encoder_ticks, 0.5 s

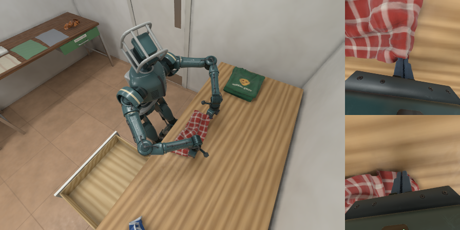R joints 71 36 -81 83 76 -86 43, 519 -188 837, 0 0 -100, 6 -100 0, 3. L joints 93 32 -107 91 92 -74 -130, 492 138 872, 1 -1 -100, 14 99 -1, 2. Torso joints 377. Base. Camera 646 -590 1902, -34 46 -82, 84 55 -4
2861,2453,1123,2994,2907,1070,2539,3,3102,2411,835,3085,3094,1205,573,2,377,0,0,2048

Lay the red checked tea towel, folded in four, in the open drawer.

2892,2475,1146,3034,2932,1021,2557,0,3102,2411,834,3084,3094,1204,574,0,377,0,0,2048
